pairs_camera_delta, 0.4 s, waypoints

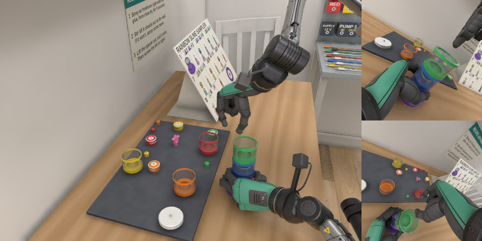R 122 11 693, 4 85 53, -67 -37 65, 17, tips 15 24 124, 15 68 126, 6 43 74, -10 40 66, -21 39 59. L 155 138 749, -1 -18 98, 100 -6 -1, 39, tips 15 -16 124, 24 -68 125, 6 -73 125, -10 -44 55, -22 -42 51. Base. Camera 558, -4 -85 -53

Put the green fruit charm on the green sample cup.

R: position x=-24 y=-10 z=+25 rotation rx=-1.5 ry=-29.1 rz=-17.8 grip=-8 thumb thumb_x=+1 thumb_y=+6 thumb_z=-1 index index_x=+1 index_y=-6 index_z=-1 middle middle_x=-1 middle_y=+0 middle_z=+0 ring ring_x=+0 ring_y=+0 ring_z=+0 little little_x=+1 little_y=+0 little_z=+0 | L: position x=+0 y=+0 z=+0 rotation rx=+0.3 ry=+0.1 rz=-0.2 grip=-15 thumb thumb_x=+3 thumb_y=-35 thumb_z=-10 index index_x=-2 index_y=+17 index_z=-5 middle middle_x=+0 middle_y=+15 middle_z=-5 ring ring_x=+0 ring_y=+0 ring_z=+0 little little_x=+0 little_y=+0 little_z=+0 | base forward=+0 left=+0 turn_left=+0.0
